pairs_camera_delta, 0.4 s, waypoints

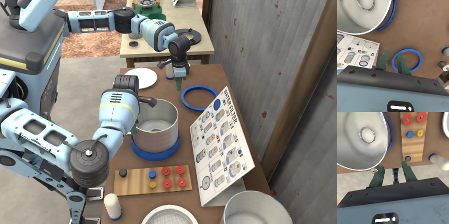R -138 58 1003, 1 71 70, 17 69 -70, 48. L 47 -122 1190, 1 71 70, -11 -70 71, 26. Base. Camera 962, -1 -72 -69

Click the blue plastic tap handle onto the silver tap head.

R: position x=+42 y=+56 z=-18 rotation rx=-0.3 ry=-17.3 rz=-17.3 | L: position x=+0 y=+0 z=+0
